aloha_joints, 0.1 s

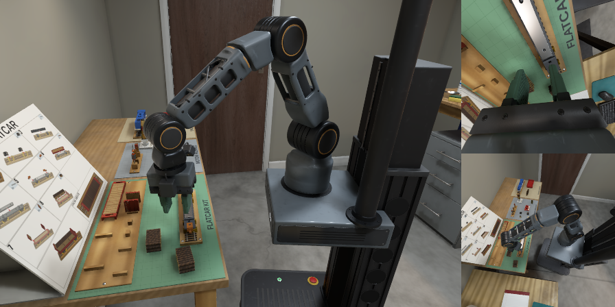R joints -35 24 103 -2 59 -51, 419 246 76, -6 -7 -100, -100 5 6, 37. Torso joints 462. Base. Camera 274 815 477, 3 -91 -42, -100 -4 1
[-0.611, 0.420, 1.793, -0.028, 1.022, -0.892, 0.39, 0.462, 0.000, 0.000, 0.000]

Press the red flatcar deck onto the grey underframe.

[-0.566, 0.505, 1.661, -0.028, 1.183, -0.581, 0.47, 0.462, 0.000, 0.000, 0.000]
